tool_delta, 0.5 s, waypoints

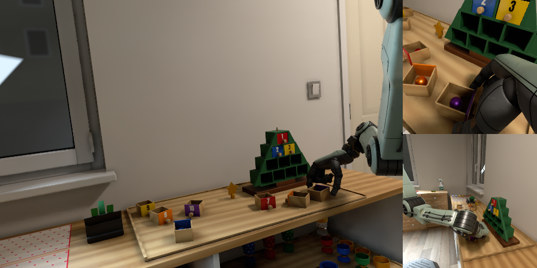R 415 356 1014, -35 89 -29, -63 1 78, 45, tips 20 12 148, 20 100 150, 8 52 89, -13 48 80. Base. Camera 391, -1 10 99, 100 10 0

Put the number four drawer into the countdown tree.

R495500500499521500499t500500500i500500500m500500500r500500500
